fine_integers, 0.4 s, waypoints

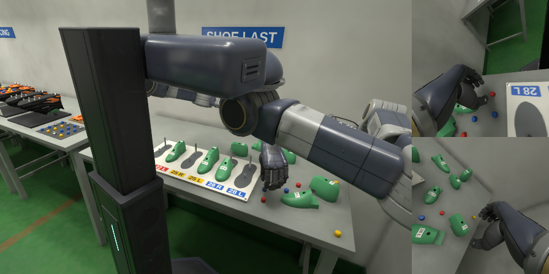R 424 -377 155, 0 0 -100, 94 35 0, 61, tips 15 9 124, 21 85 125, 4 84 125, -13 85 122, -28 87 109. L 258 -200 84, 0 0 -100, 72 70 0, 30, tips 15 -24 124, 21 -69 125, 4 -69 125, -13 -70 122, -28 -72 109. Base. Camera -311 -438 545, 67 59 -45, 66 -75 0
42382,-37750,15496,17944,25751,-7,6064,1460,881,12399,2088,8451,12511,391,8438,12527,-1307,8515,12160,-2798,8663,10919,25805,-19954,8405,-12200,-28902,-21,2991,1493,-2423,12442,2108,-6884,12548,416,-6944,12511,-1253,-6977,12202,-2772,-7187,10941,0,0,0

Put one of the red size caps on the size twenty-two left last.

42389,-37739,15496,17773,25897,-15,6055,1464,868,12398,2085,8470,12511,395,8444,12523,-1304,8534,12161,-2788,8661,10920,25894,-19876,4215,-12176,-28864,-59,2970,1495,-2335,12465,2109,-6943,12550,413,-6950,12559,-1256,-6970,12205,-2776,-7139,10942,74,-32,-8
